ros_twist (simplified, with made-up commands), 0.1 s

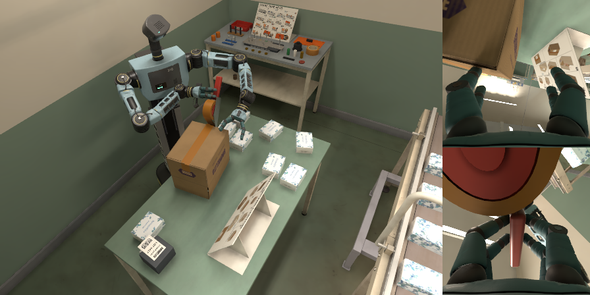R 399 185 392, 74 66 9, -44 59 -67, 15, tips 19 -14 130, 19 17 131, -19 15 130, -19 -16 130. L 614 153 271, 40 -73 -55, 78 59 -22, 109, tips 18 63 131, 19 -63 131, -19 -63 131, -19 63 131. Base. Camera 1610 -413 1338, -62 31 -72, 50 86 -6

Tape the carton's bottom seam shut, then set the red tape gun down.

right_twist: {linear: {x: -0.084, y: 0.114, z: -0.060}, angular: {x: -0.29, y: -0.23, z: -0.01}}
right_gripper: {position: 0.000}
right_thumb: {thumb_x: 0.000, thumb_y: 0.000, thumb_z: 0.000}
right_index: {index_x: 0.000, index_y: 0.000, index_z: 0.000}
right_middle: {middle_x: 0.000, middle_y: 0.000, middle_z: 0.000}
right_ring: {ring_x: 0.000, ring_y: 0.000, ring_z: 0.000}
left_twist: {linear: {x: 0.000, y: 0.000, z: 0.000}, angular: {x: 0.00, y: 0.00, z: 0.00}}
left_gripper: {position: 0.094}
left_thumb: {thumb_x: 0.000, thumb_y: 0.000, thumb_z: 0.000}
left_index: {index_x: 0.000, index_y: 0.000, index_z: 0.000}
left_middle: {middle_x: 0.000, middle_y: 0.000, middle_z: 0.000}
left_ring: {ring_x: 0.000, ring_y: 0.000, ring_z: 0.000}
cmd_vel: {linear: {x: 0.000, y: 0.000}, angular: {z: 0.00}}
